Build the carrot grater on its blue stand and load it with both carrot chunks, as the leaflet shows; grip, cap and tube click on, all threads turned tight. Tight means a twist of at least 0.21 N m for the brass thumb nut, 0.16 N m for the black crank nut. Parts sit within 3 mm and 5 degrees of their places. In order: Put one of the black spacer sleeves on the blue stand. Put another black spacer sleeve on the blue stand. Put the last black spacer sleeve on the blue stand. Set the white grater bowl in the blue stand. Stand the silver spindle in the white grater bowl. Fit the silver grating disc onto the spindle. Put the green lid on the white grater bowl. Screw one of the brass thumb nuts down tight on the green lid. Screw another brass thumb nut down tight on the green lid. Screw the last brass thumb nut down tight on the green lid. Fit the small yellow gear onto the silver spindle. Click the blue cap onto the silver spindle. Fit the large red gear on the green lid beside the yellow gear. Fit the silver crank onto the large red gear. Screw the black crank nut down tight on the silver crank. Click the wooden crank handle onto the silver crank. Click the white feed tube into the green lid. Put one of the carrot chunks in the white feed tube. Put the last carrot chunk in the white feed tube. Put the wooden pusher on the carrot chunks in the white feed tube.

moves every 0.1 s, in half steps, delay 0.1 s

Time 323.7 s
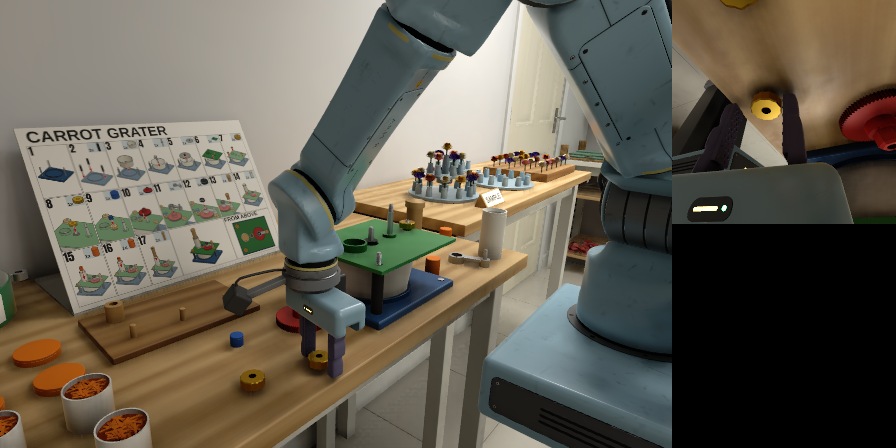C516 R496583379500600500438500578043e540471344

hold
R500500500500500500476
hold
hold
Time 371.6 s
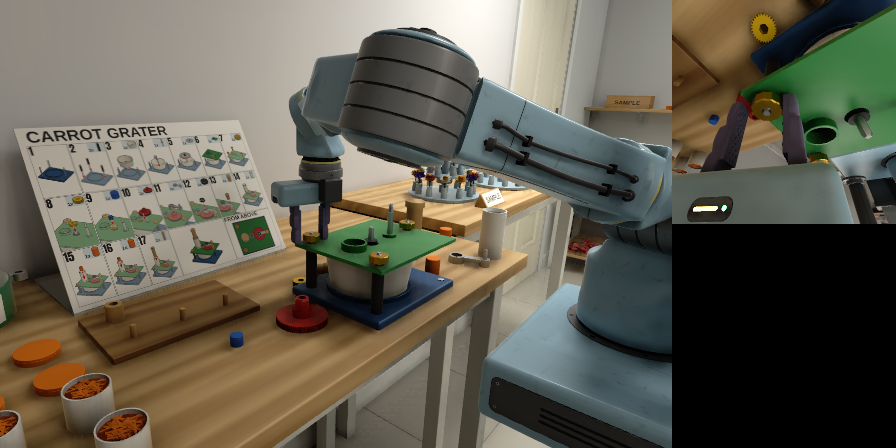C516 R497561432500600500576500565037e518499352

R487500508500386500500
R485500504500386500500
R483500500501386498500e519446529
R484498499501388498500e520450528
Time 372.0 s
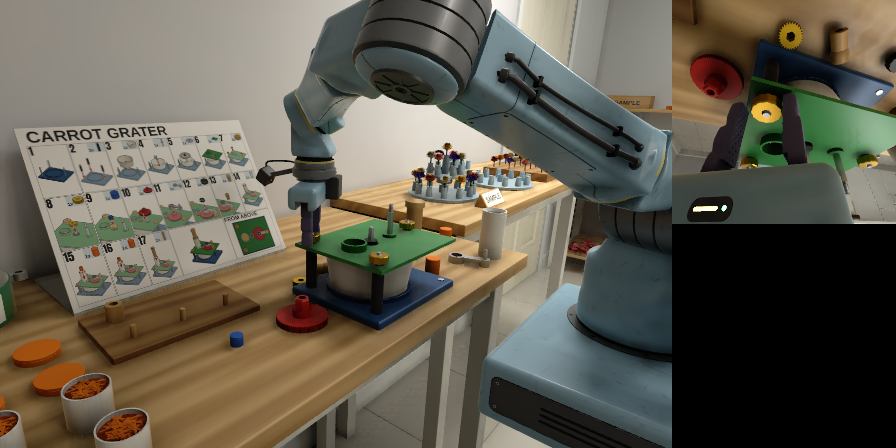C516 R494561433500600499500501600037e522485359

R486500495500388500500e520450531
R488500492500390500500
R490500491500390500500
R490500486500386500500
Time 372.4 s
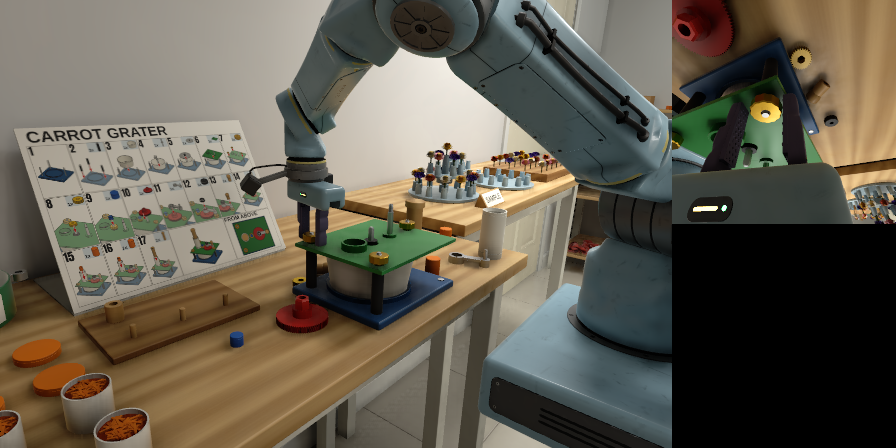C516 R491561432500600500424500566037e527474366

R496500485500388500500e526458532
R497500483501386498500e526460532
R501500484501388498500e527460535
R506498484500390500500e527462535
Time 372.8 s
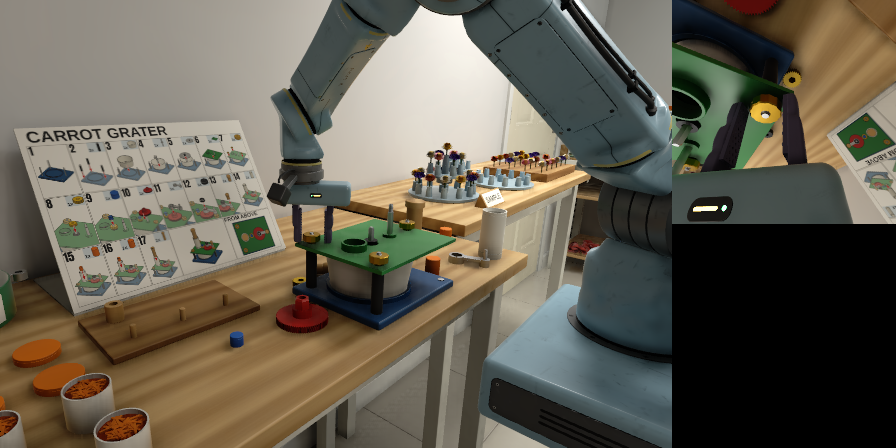C516 R490561428500600500401500486037e533465373

R509500487500388500500e528464538
R512500489500388500500e526468540
R513500492501390498500
R512500496501414498500
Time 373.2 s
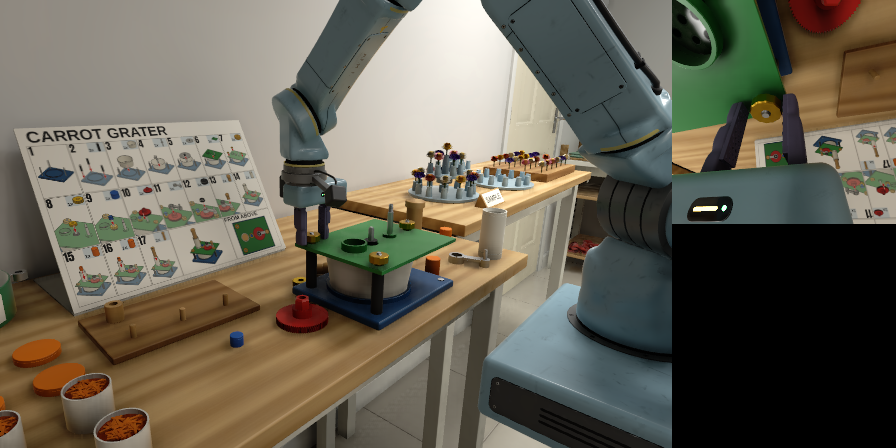C516 R492561426500600500446500416037e539458382

R509500501500440500482
R505500503500470500500
R501500503500496500500
R498500503500528500500
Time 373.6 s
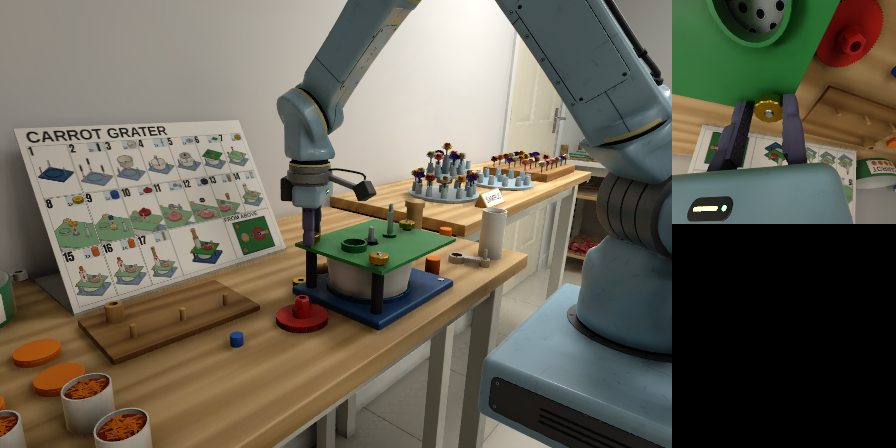C516 R494561426500600500480500402026e541456385

R495500504500558500500
R491500506500586500500
R490500508500604500500e473530458
R492500509500610500492e473534455
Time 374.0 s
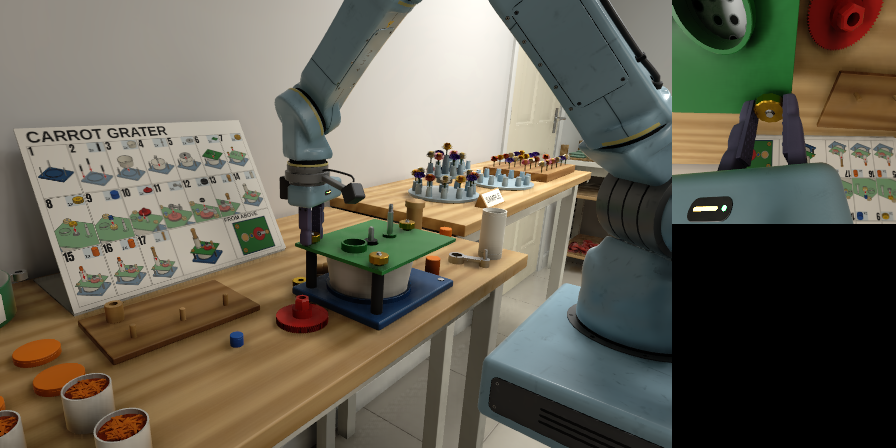C516 R492561426500600500436500423025e537460379

R494500513500612500500e471536457
R497500512500610500500e472538459
R498500513500612500500e472540459
R501500513502610501500e472542462
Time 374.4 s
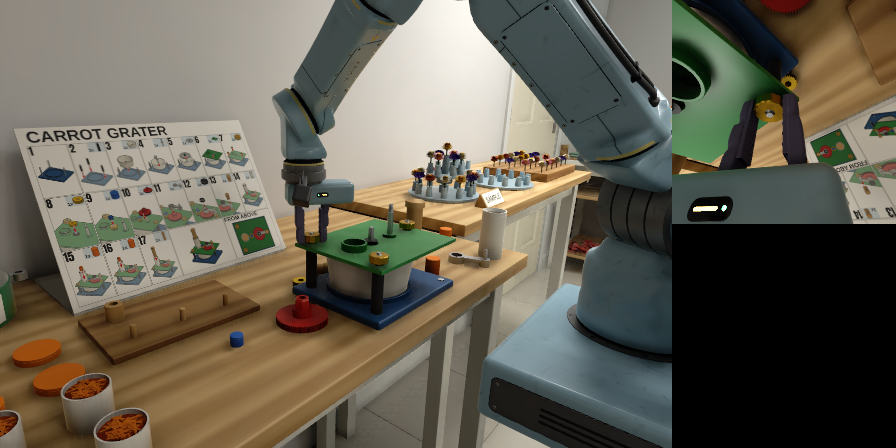C516 R491561429501600499400500496025e531468370

R504498512502608501500e474544463
R505498511500608500500e474548463
R508498510502612501500
R509498508502610501500
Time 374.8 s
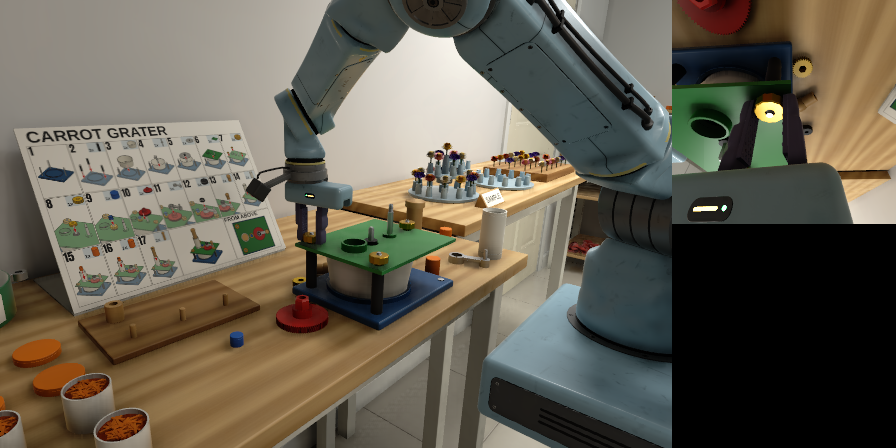C516 R492561431500600499429501571025e526478363

R511498505502610501500
R511498502502610501500
R512498501502610501500e479560467
R511498498502612501500e481564468
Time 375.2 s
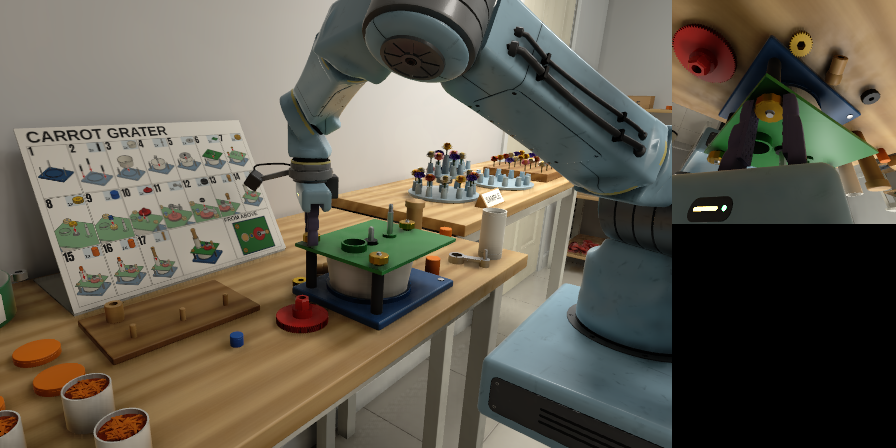C516 R495561432501600499504501600025e521489356

R511498495502610501500e483564472
R508498491502610501500e485564473
R507496490501610503500e485564476
R503496488501610503500e487564479
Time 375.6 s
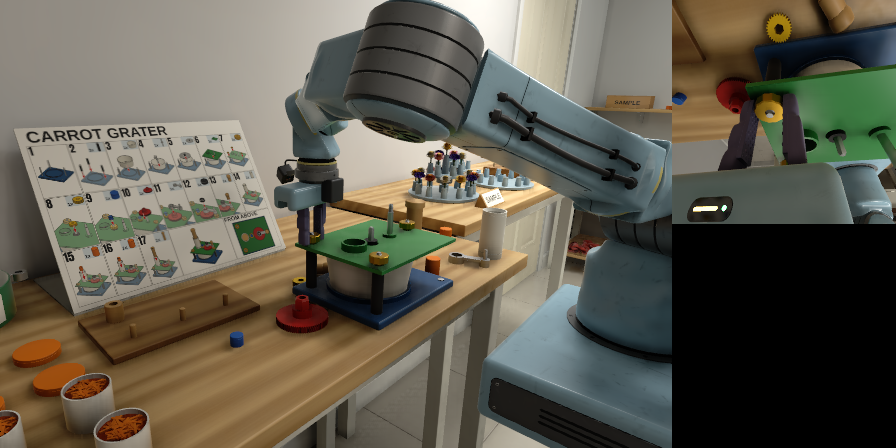C516 R497561431501600500577500564025e518503350

R502496487499606502500e490560483
R501496488499586502500
R499496490502562501500
R497496493502534501500
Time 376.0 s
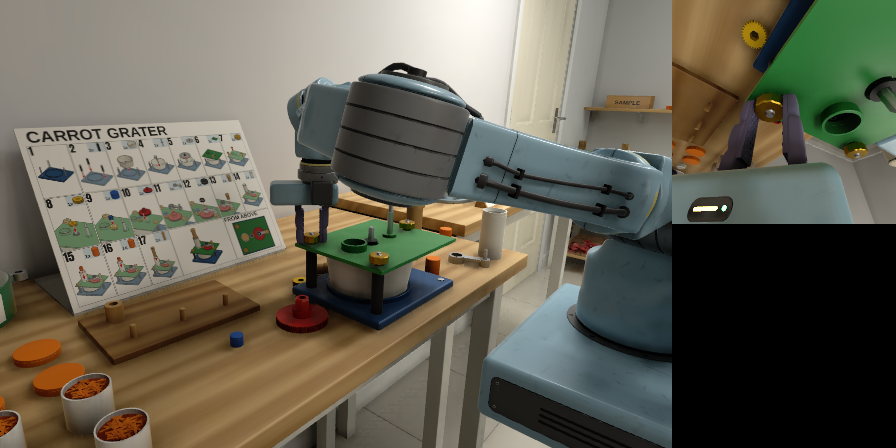C516 R498561429501600500600499501025e516514348

hold
R497496498499504502500
hold
R498496499499502502513
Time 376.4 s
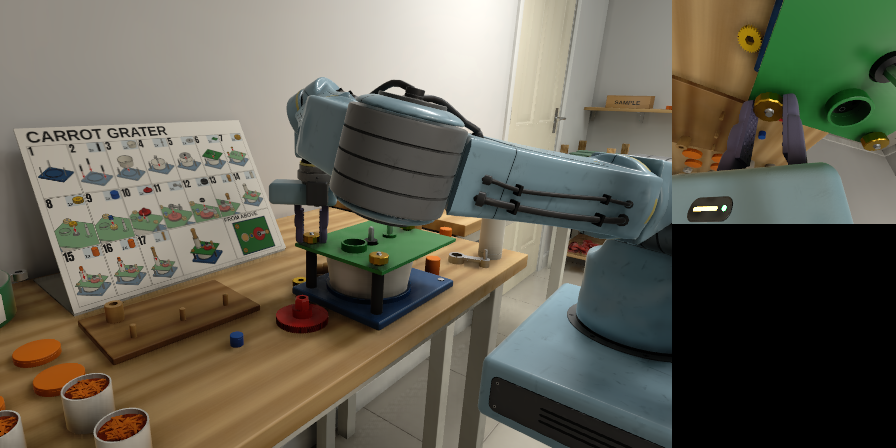C516 R498561429501600500600499491025e516515347

hold
hold
hold
hold
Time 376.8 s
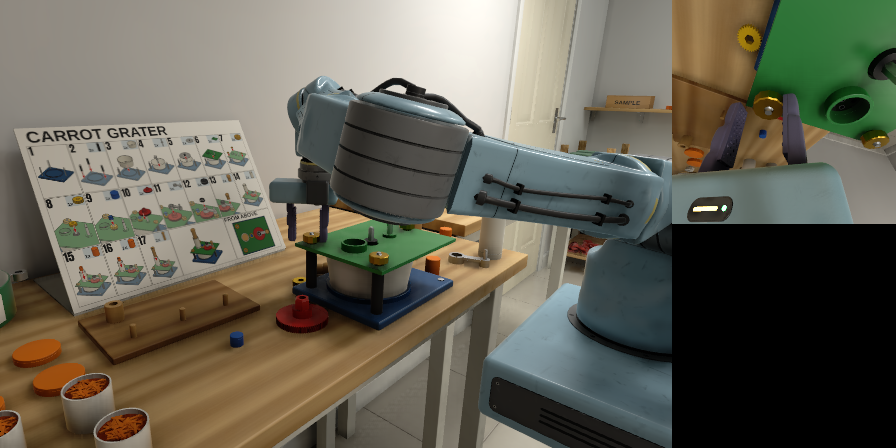C516 R498561429501600500600499490039e516515347

hold
R500480500
R502460501499496502500
R498448506494488501500
R494452513488478499500
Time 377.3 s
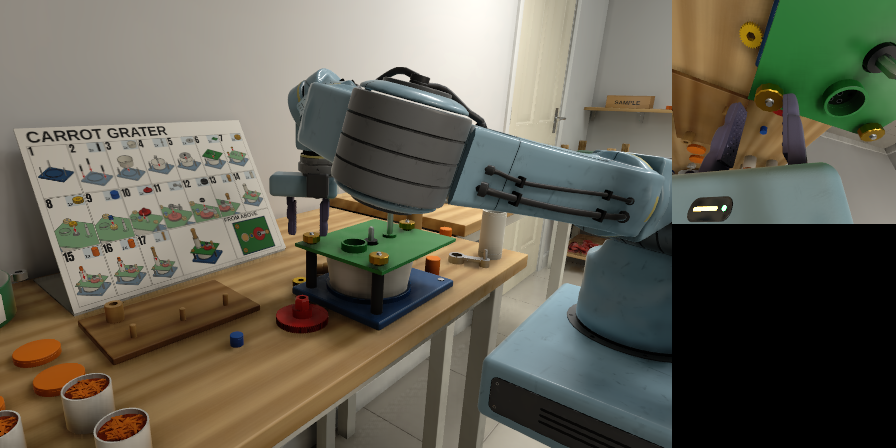C516 R498555429500600499600500492039e517507349

R490464518484472499500
R488474518482466498503
R484496523477458494500
R480518530471448493500
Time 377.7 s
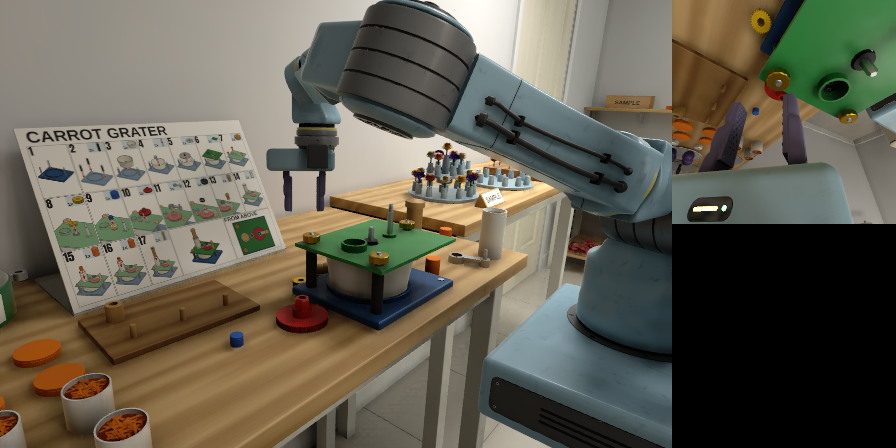C516 R495548432503599487599499515042e517493362

R476546539467438488500
R476570542466432482500
R478586540470436480500
R483584532478448483500
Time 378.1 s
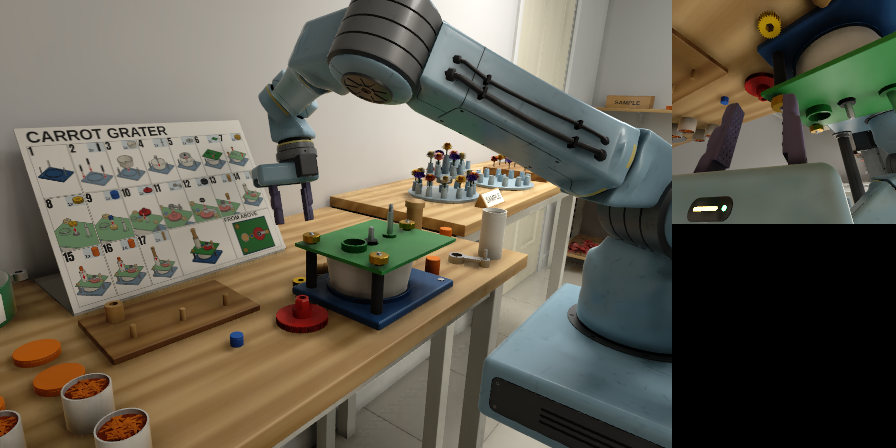C516 R491560441524592469581499559042e513494386

R489570519486468488500
R494552513492482494500
R497528505497492498500
hold
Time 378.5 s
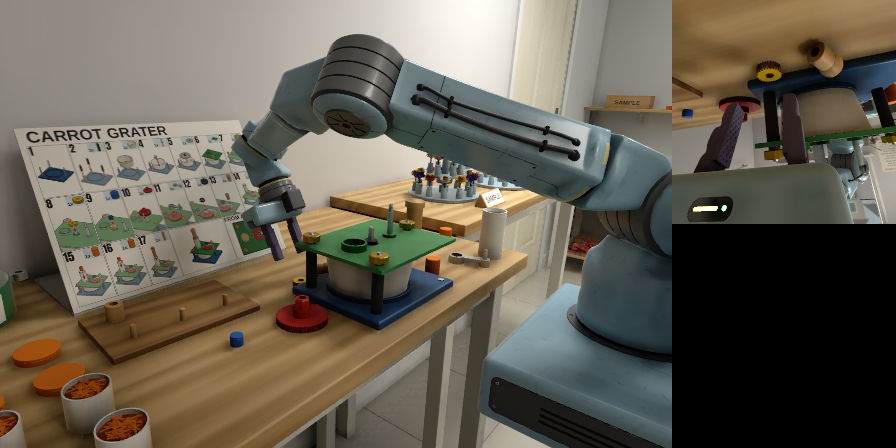C516 R489573445538586467566500575042e509502394

hold
hold
R509522490507502507500
R519542479511502512500
